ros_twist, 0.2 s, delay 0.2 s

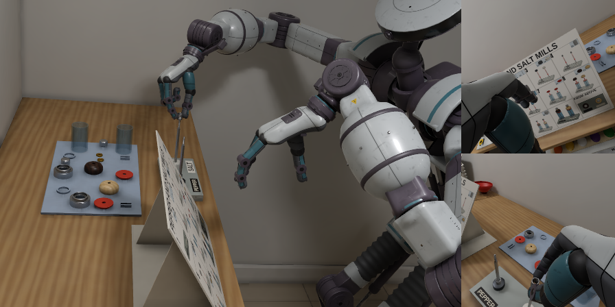R 644 -298 193, -8 36 -93, 98 22 0, 2, tips 22 41 153, 24 73 155, 9 55 83. L 563 211 252, 0 0 -100, -100 0 0, 119, tips 22 14 152, 30 -130 154, 6 -130 154. Base. Camera 1065 1231 809, -33 -85 -42, -94 30 13

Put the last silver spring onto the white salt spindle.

right_twist: {linear: {x: 0.001, y: 0.001, z: -0.058}, angular: {x: 0.00, y: 0.00, z: 0.00}}
right_gripper: {position: 0.000}
right_thumb: {thumb_x: 0.000, thumb_y: 0.000, thumb_z: 0.000}
right_index: {index_x: 0.000, index_y: 0.000, index_z: 0.000}
right_middle: {middle_x: 0.000, middle_y: 0.000, middle_z: 0.000}
left_twist: {linear: {x: 0.000, y: 0.000, z: 0.000}, angular: {x: 0.00, y: 0.00, z: 0.00}}
left_gripper: {position: 0.119}
left_thumb: {thumb_x: 0.000, thumb_y: 0.000, thumb_z: 0.000}
left_index: {index_x: 0.000, index_y: 0.000, index_z: 0.000}
left_middle: {middle_x: 0.000, middle_y: 0.000, middle_z: 0.000}
cmd_vel: {linear: {x: 0.000, y: 0.000}, angular: {z: 0.00}}
